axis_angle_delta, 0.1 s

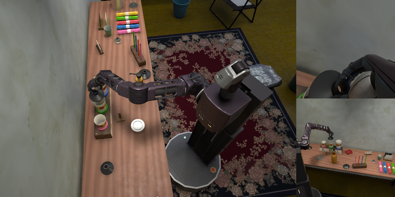R 478 -559 1091, 0 0 -100, 62 -78 0, 24, tips 13 18 105, 20 55 105, 6 56 105, -9 36 47, -18 35 43. Base. Camera 631 205 2160, -31 -43 -85, -81 59 -1

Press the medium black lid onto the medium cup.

position: -0.3 -0.2 -1.4; gripper: 0.9; thumb: 0.2 1.4 -0.3; index: -0.1 -0.9 -0.3; middle: 0.0 -0.3 -0.1; ring: 0.0 0.0 0.0; little: 0.0 0.0 0.0
base: 0.0 0.0 0.0
